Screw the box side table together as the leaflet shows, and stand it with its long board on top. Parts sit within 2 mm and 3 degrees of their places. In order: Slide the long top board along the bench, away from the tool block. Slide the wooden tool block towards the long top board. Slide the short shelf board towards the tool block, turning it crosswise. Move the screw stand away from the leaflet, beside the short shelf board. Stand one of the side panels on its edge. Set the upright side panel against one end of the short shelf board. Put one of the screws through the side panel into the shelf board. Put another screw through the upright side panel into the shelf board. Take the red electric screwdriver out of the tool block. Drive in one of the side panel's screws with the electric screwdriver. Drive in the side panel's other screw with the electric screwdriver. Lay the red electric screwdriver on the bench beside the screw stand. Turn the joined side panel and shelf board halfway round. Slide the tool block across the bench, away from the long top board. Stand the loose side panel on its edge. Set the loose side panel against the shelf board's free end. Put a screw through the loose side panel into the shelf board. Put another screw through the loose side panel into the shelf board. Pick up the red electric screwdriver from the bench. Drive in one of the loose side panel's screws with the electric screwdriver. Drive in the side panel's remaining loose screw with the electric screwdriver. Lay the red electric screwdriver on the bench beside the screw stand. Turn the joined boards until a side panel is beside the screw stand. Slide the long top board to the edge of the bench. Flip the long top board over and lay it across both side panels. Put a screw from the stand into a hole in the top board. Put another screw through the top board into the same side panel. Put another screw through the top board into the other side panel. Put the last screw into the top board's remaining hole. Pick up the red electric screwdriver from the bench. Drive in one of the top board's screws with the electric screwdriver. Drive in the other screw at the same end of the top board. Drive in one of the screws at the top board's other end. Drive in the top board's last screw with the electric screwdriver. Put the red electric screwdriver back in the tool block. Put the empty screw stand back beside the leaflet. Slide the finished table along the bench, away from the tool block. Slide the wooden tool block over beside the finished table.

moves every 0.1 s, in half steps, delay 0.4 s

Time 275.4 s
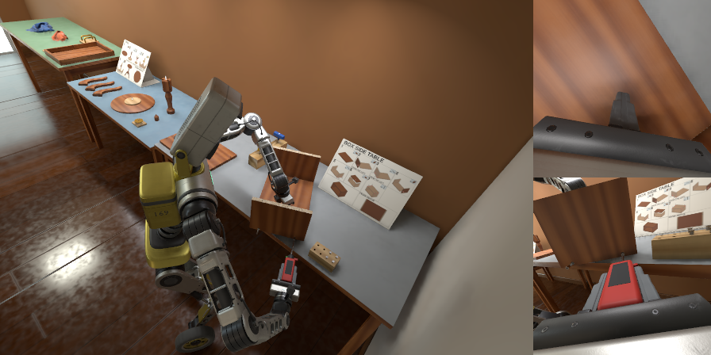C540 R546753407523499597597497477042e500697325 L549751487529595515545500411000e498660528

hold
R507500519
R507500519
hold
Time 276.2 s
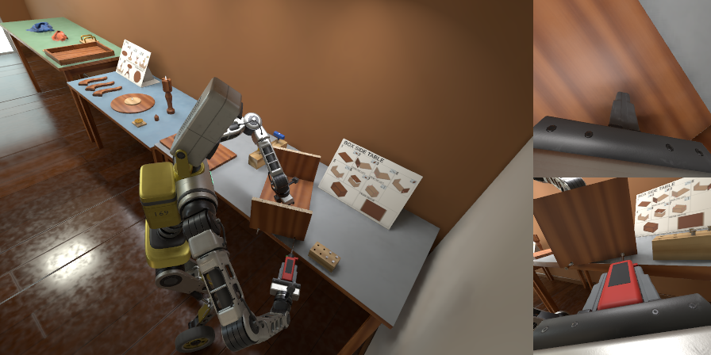C540 R546753408523500597597496477042e500697325 L549751487529595515545500411000e498660528

R507500519
R507500519
R507500519
R506500521
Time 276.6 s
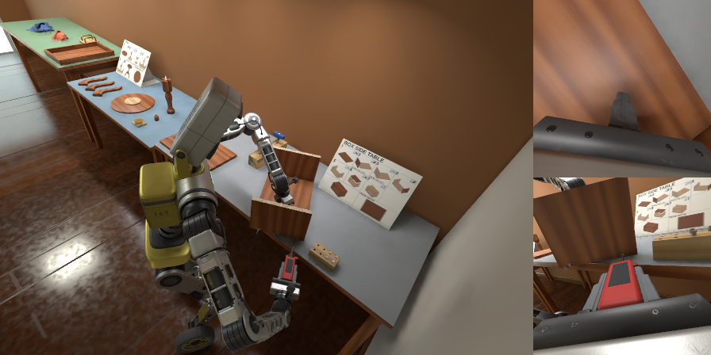C540 R546753408523500597597496477042e500697325 L549751487529595515545500411000e498660528

hold
R506500521
hold
R506500521
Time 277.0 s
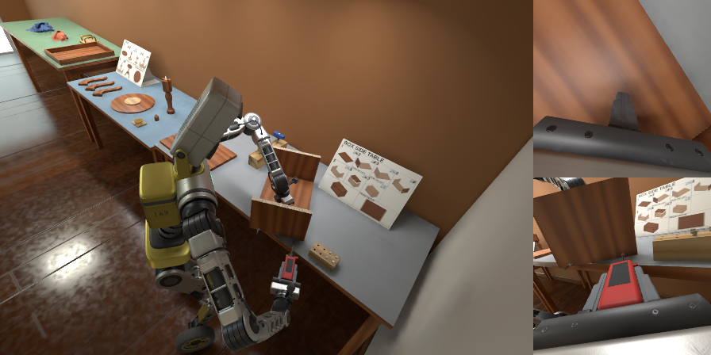C540 R547753409523500597597496477042e500697325 L549751487529595515545500411000e498660528

hold
R508500521
hold
hold
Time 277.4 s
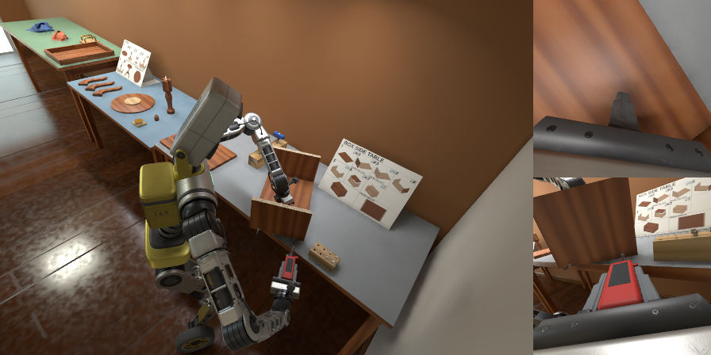C540 R547753409523500597597496477042e500697326 L549751487529595515545500411000e498660528

R506500521
hold
hold
R507500519
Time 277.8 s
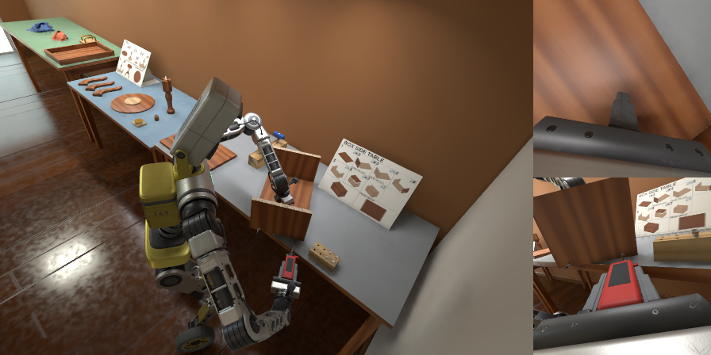C540 R547753410522500597597495478042e500698326 L549751487529595515545500411000e498660528

hold
hold
R506500521
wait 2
R505500514501502508500
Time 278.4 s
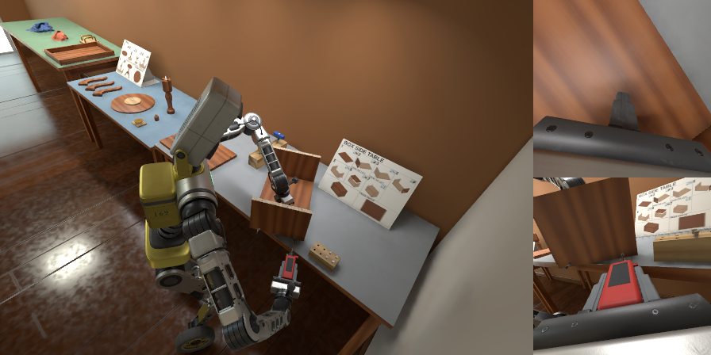C540 R547753410523500597597496477042e500698326 L549751487529595515545500411000e498660528

R504500504502502506500
R502500498502502502500
R500500496500502498500 L491544493
hold
R502500494 L491544493
hold
R504502500 L491544493
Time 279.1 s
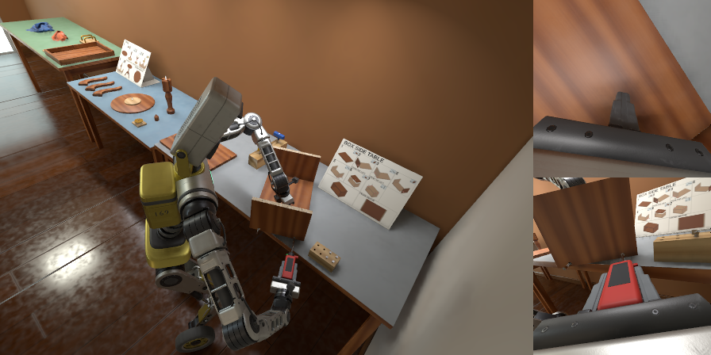C540 R547753410523500597597494477042e500697325 L549751487529595514545500411000e498660528

hold
hold
hold
R499502484
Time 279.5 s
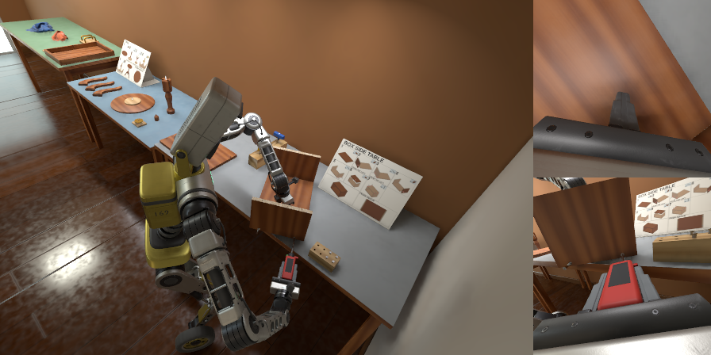C540 R547752409524500597597494476042e500697325 L549751487529595515545500411000e498660528

R493502465
R482502450
R468502449
R444502471502500502500
R422504500
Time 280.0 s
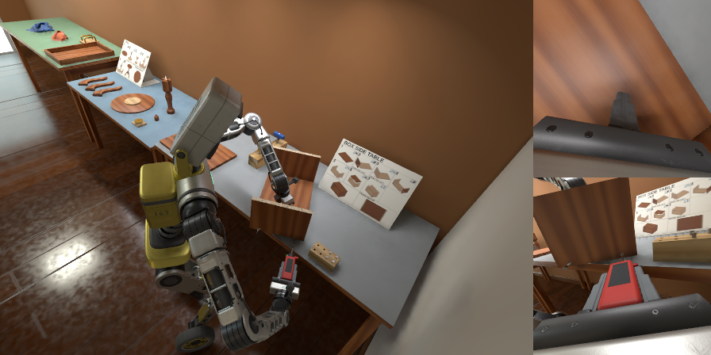C540 R546752407524500597597494476042e499696324 L549751487529595515545500411000e498660528

R411504515502500504500
R408504517
R408502517502498504500
R408504517502498504500
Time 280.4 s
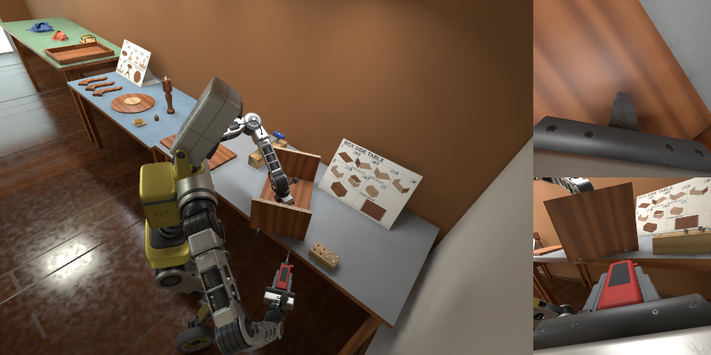C540 R536753399524499597597495476042e494691320 L549751487529595515545500411000e498660528

R410504517500500504500
R416502515500500504500
R447500510
R484500505502498502500
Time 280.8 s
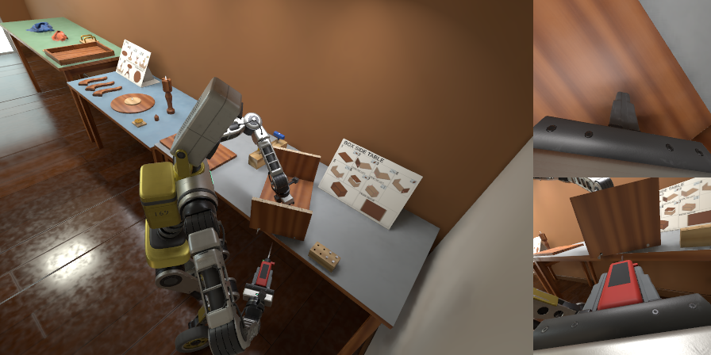C540 R516753402524499597597497476042e490690318 L549751487529595515545500411000e498660528

hold
hold
R507502517500502502500
R510504531
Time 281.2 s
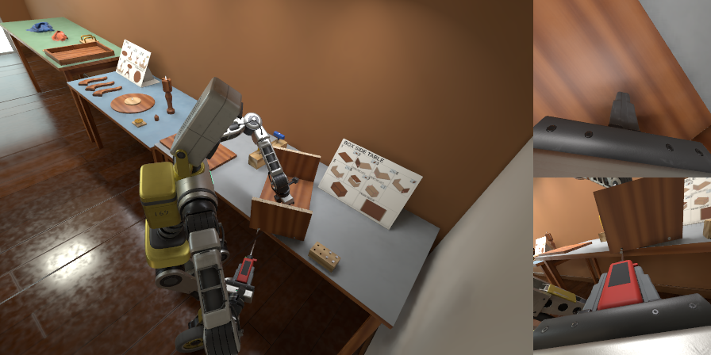C540 R501753405524500597597499476042e488690317 L549751487529595515545500411000e498660528

R508502525
hold
hold
R504500502
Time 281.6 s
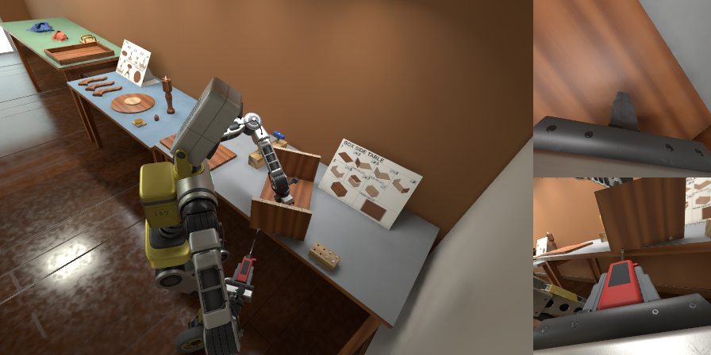C540 R502754407524500597597500476042e488692318 L549751487529595515545500411000e498660528

R505500508
R505498514
R505498514
R505498512
R505500510
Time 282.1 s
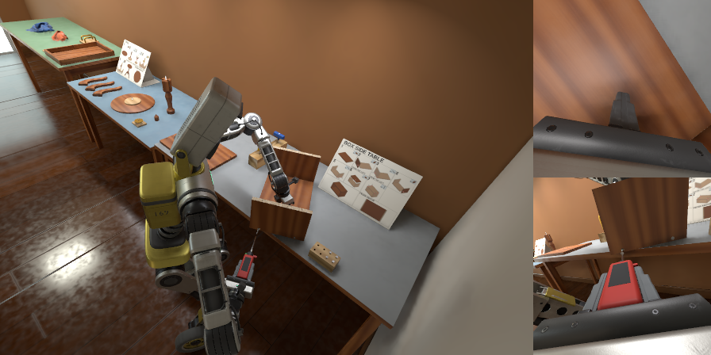C540 R502754409524500597597500476042e488693318 L549751487529595515545500411000e498660528

R505500510
R507500511
R507500513
R507500515
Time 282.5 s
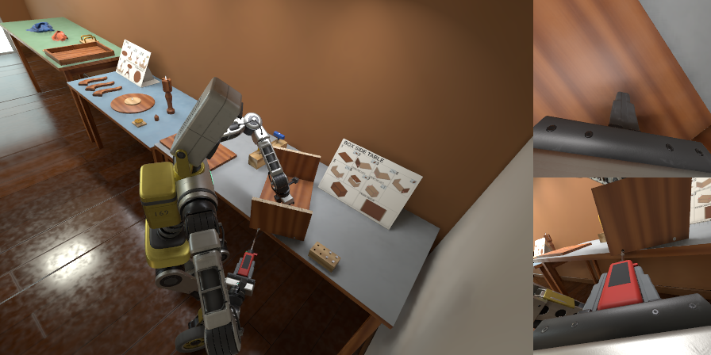C540 R503753412524500597597500476042e488694318 L549751487529595515545500411000e498660528

hold
R505500514
hold
R507498515
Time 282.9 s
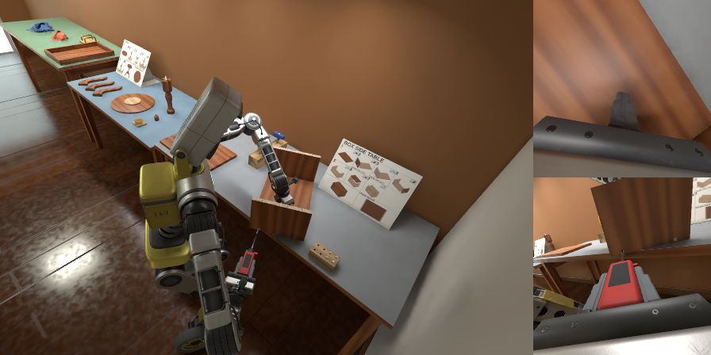C540 R503753413524499597597500476042e488694319 L549751487529595515545500411000e498660528

R507500515
hold
R507502515
R505502516
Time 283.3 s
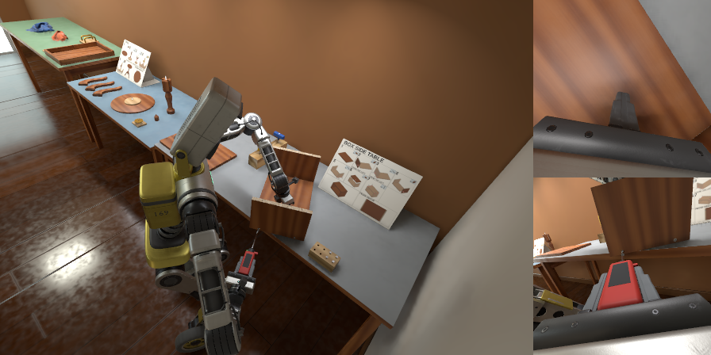C540 R503753413525499597597499475042e488694319 L549751487529595515545500411000e498660528

R503502516
R503500516
hold
R505498514
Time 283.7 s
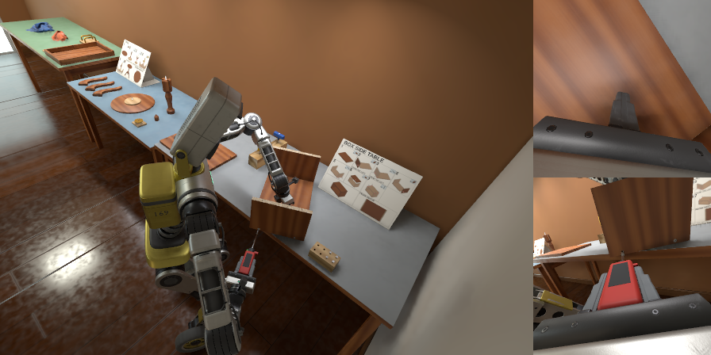C540 R503753413524499597597499476042e488695319 L549751487529595515545500411000e498660528

R507498515
R509500513
R509502513
R509504513
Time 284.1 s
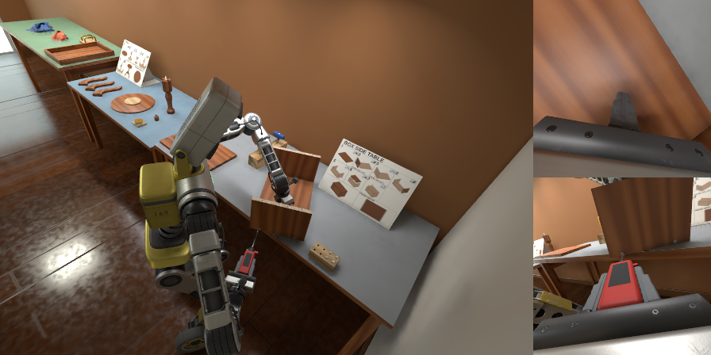C540 R503753414525499597597499475042e488695319 L549751487529595515545500411000e498660528

R507506515
R503506514
R501504514
R505500516
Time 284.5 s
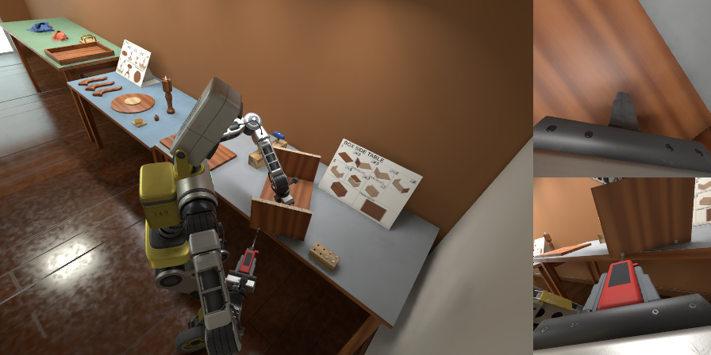C540 R504753414524499597597498476042e489695319 L549751487529595515545500411000e498660528

R507498515
R507498515
R507500515
R507500515
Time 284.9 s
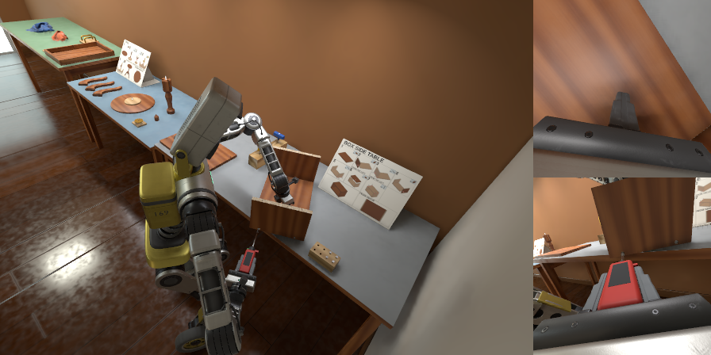C540 R504753415525498597597498475042e488696319 L549751487529595515545500411000e498660528

R507500517
R507500517
R509500517
R509500517
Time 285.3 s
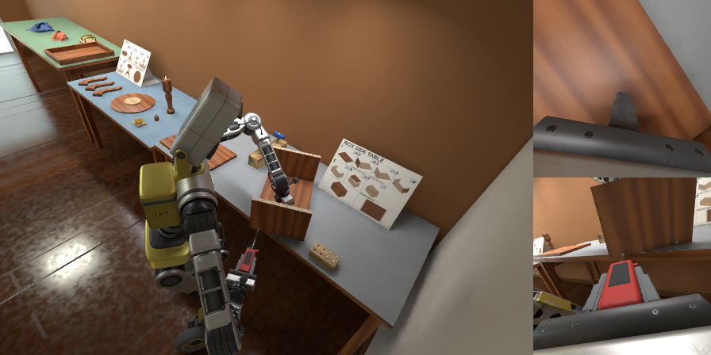C540 R504753416524499597597498476042e489695319 L549751487529595515545500411000e498660528

hold
R507500517
R507500517
R507500517
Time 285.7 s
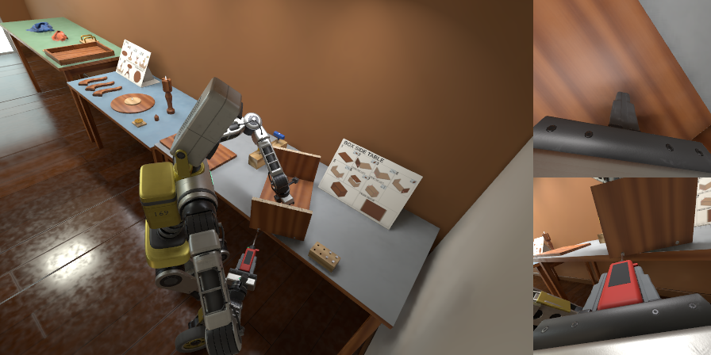C540 R504753416524499597597497476042e489696320 L549751487529595515545500411000e498660528

R507500517
R509500517
R509500517
R507500517
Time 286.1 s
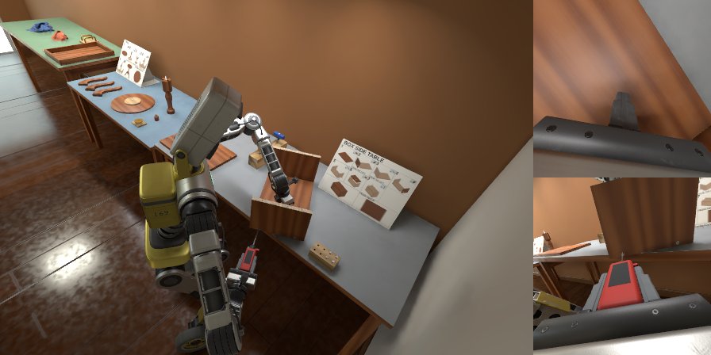C540 R504753417524499597597497476042e489696320 L549751487529595515545500411000e498660528

R507500519
hold
hold
hold
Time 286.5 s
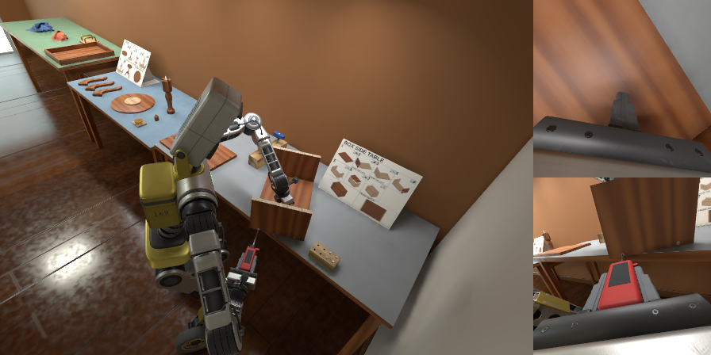C540 R504753417524499597597497476042e489696320 L549751487529595515545500411000e498660528

hold
R507500515
hold
hold
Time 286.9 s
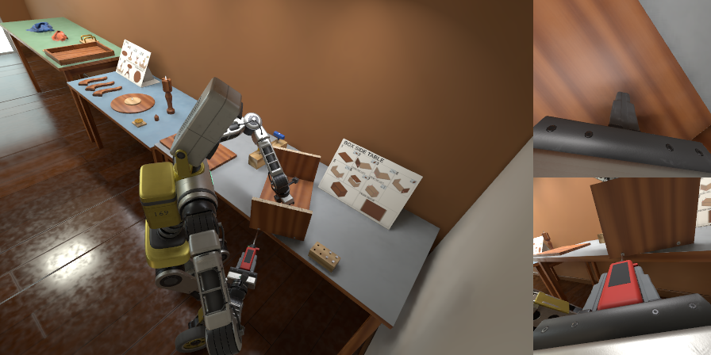C540 R504753418524499597597497476042e489697320 L549751487529595515545500411000e498660528

R507500515
R507500515
R507500517
R509500517
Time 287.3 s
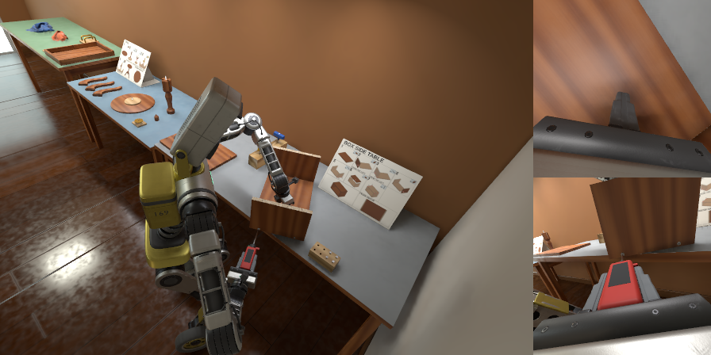C540 R505753418524499597597497476042e489697320 L549751487529595515545500411000e498660528

R509500517
R509500517
R507500519
hold
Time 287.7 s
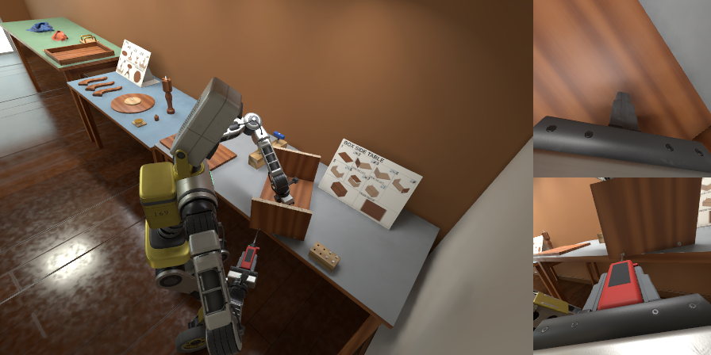C540 R505753419524499597597496476042e489697320 L549751487529595515545500411000e498660528

hold
R509500517
R509500517
hold
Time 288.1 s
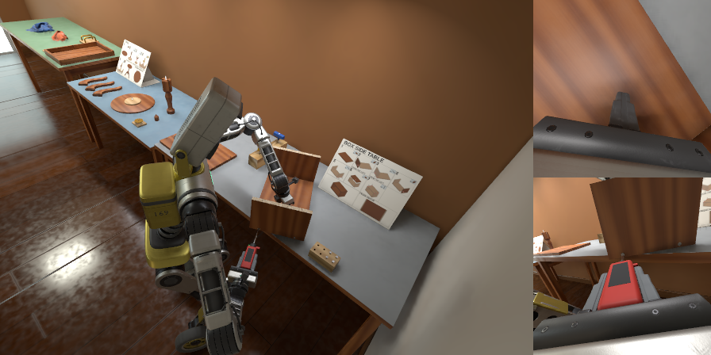C540 R505753419524499597597496476042e489697320 L549751487529595515545500411000e498660528

R507500517
R507500517
R507500517
R507500517
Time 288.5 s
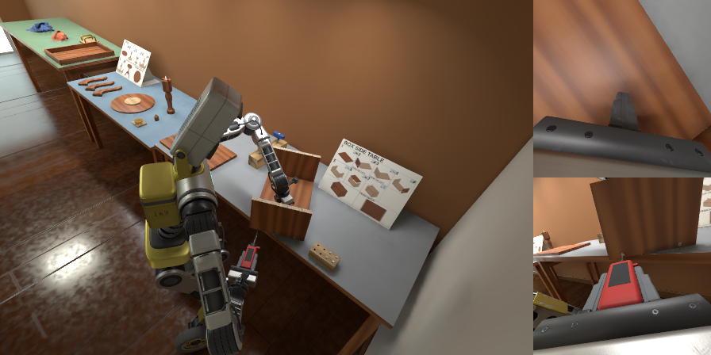C540 R505753420524499597597496476042e489698321 L549751487529595515545500411000e498660528

R507500517
hold
R507500517
hold
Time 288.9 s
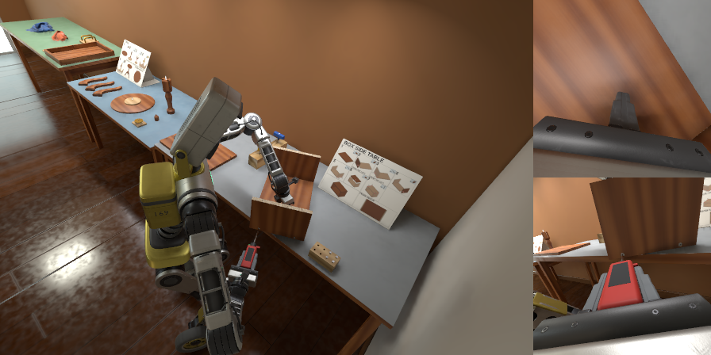C540 R505753420524499597597496476042e489698321 L549751487529595515545500411000e498660528

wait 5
R505498510
R504500502501502508500
R502500496500502504500
R500500494500500502500
R502500494500500500500
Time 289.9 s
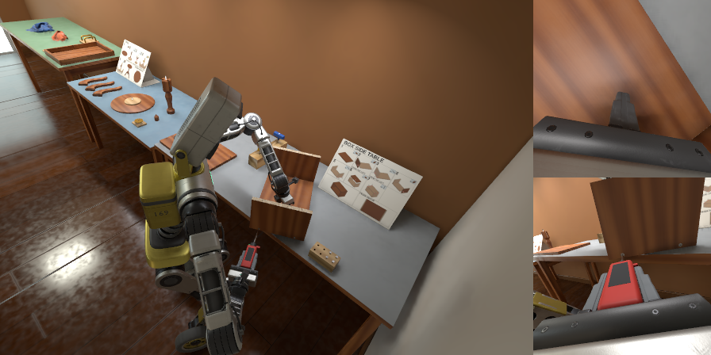C540 R505753420524500597597495476042e489698321 L549751487529595515545500411000e498660528

hold
R502502498
hold
hold
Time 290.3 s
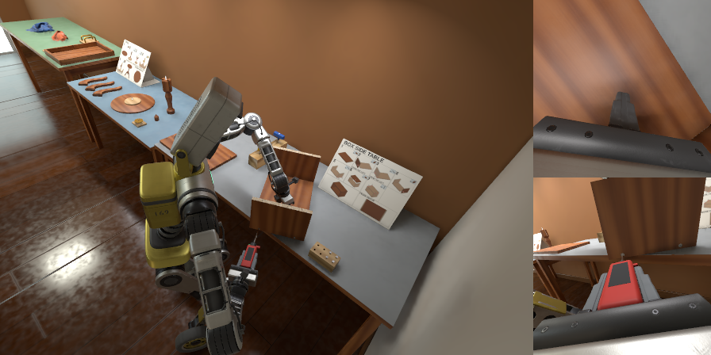C540 R505753420524500597597494476042e489697320 L549751487529595514545500411000e498660528

R499500484
R495500465
R488502447 L491538493
R487502441 L491530493
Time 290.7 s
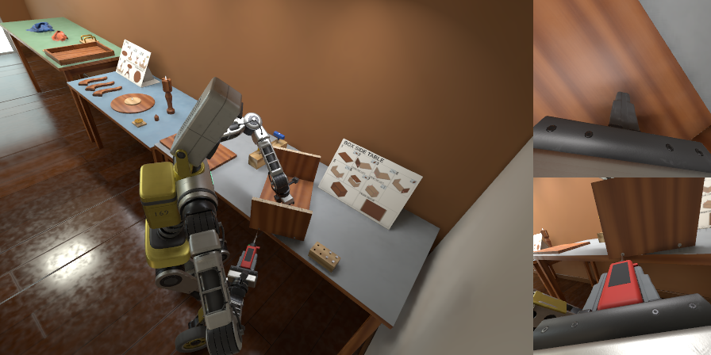C540 R505753419524500597597494476042e489697320 L549751487529595515545500411000e498660528

R493500459 L491512493
R497500486 L491488493
L493454493
L500426500
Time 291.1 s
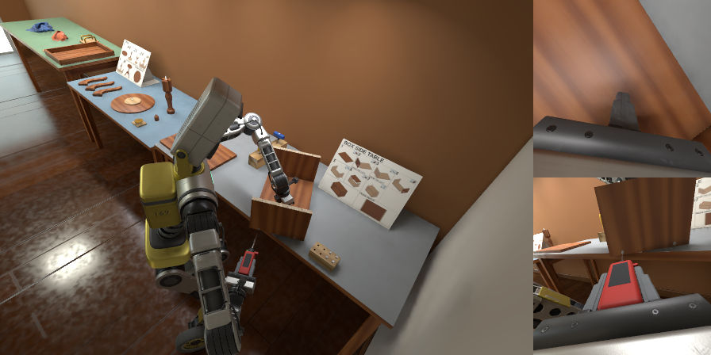C540 R502753409524500597597494476042e488692317 L549751487528595514545500411000e498660528

L500448500
R502500500 L500482500
hold
hold
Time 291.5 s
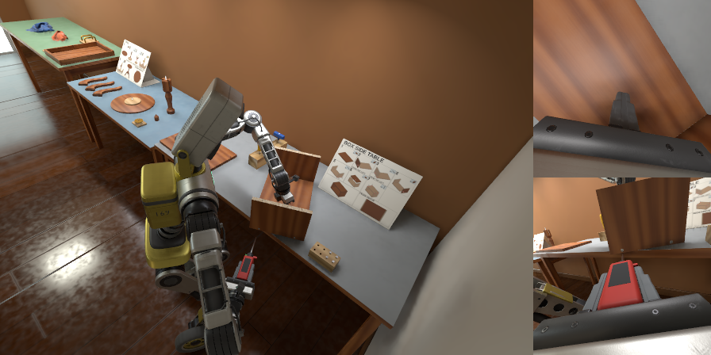C540 R502753407524500597597494476042e488690317 L547742486527596513545500410000e496655530

hold
hold
R498500500
R496502500 L502502500
hold
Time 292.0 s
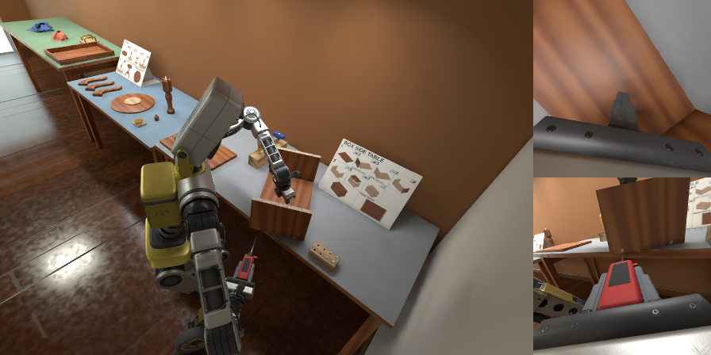C540 R502753407524500597597494476042e488690317 L547740486526596513545500411000e495653530

L500502500
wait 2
R529488466510508497500
R560476431519514491500
R575472416521518490500
R577470422521518490500
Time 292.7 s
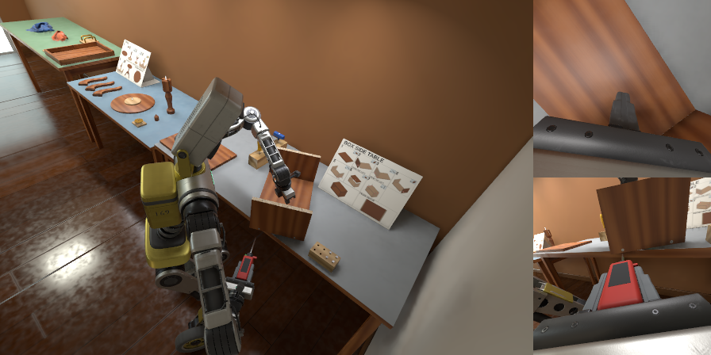C540 R502753407524500597597494476042e488691317 L548740486526596513545500410000e495654530

R580472424519520490500
R584474427517520489500
R590474433517520489500
R593476439515522491500
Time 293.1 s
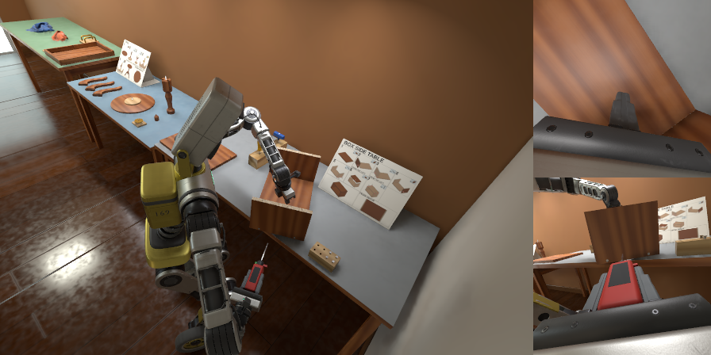C540 R516747391535485593593492464042e488688316 L548740486526596513545500411000e495654530

R601478446511522493500
R604478454508522495500
R607482465506524497500
R610486477504524500500
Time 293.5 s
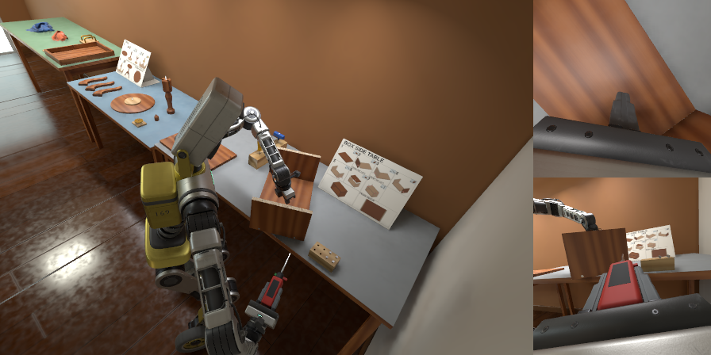C540 R532743378545473585587491452042e489689317 L548740486526596513545500411000e495654530

R613488491500524504500
R614490503498524506500
R611496515495522510500
R610500525493520513500
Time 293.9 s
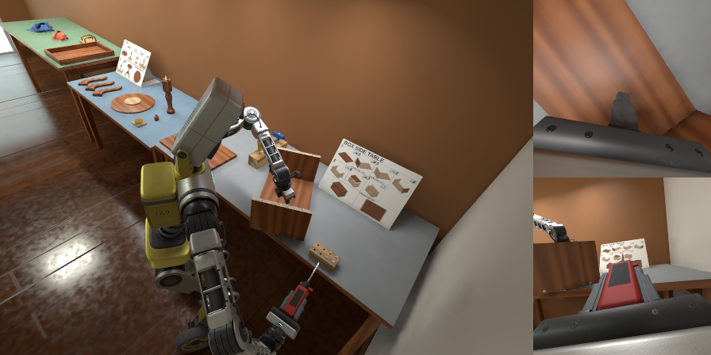C540 R557739369558467574576491436042e492693320 L548740486526596513545500411000e495654530

R605502537493520515500
R603504546493518517500
R598506554490516521500
R594508558490516523500
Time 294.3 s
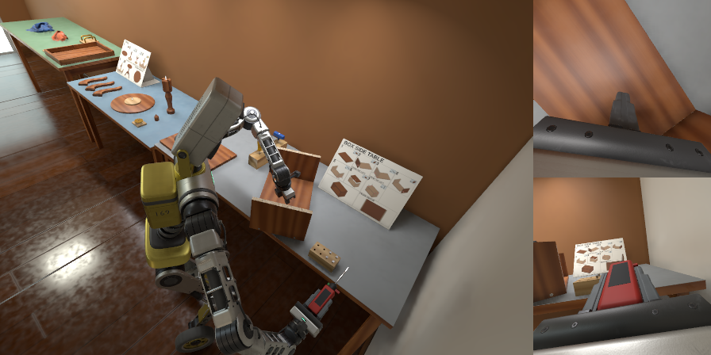C540 R580738371571474565566494425042e497697323 L548740486526596513545500411000e495654530

R585512561490514523500
R574520558492512523500
R547534540495508516500
R520546520
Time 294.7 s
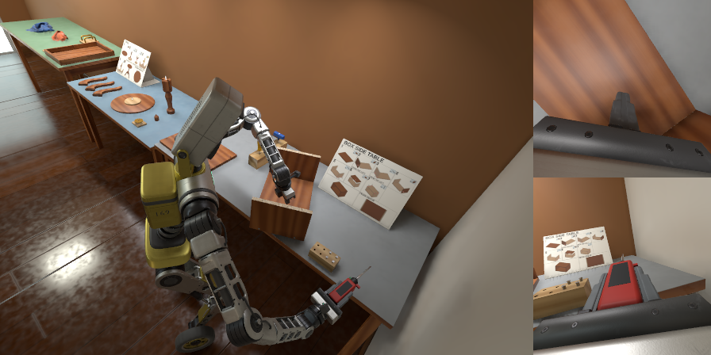C540 R601739382582488556557498418042e504701330 L548740486526596513545500411000e495654530

R505542506
R500526504
R500510502
R500504502500500500528
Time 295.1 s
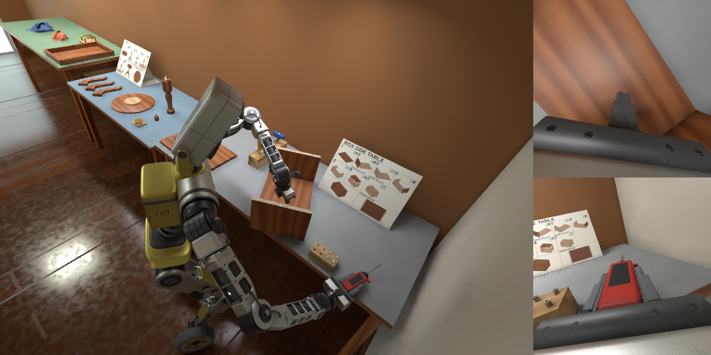C540 R612746390586500552552501414042e510706339 L548740486526596513545500410000e495654530

hold
hold
R498502500
hold
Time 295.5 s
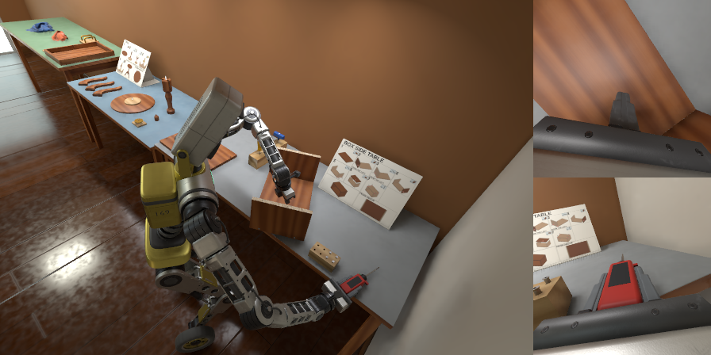C540 R612750390586500552552500414059e511707341 L548740486526596513545500410000e495654530

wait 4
R500500498
hold
hold
hold
R498494498 L509474533500508506510
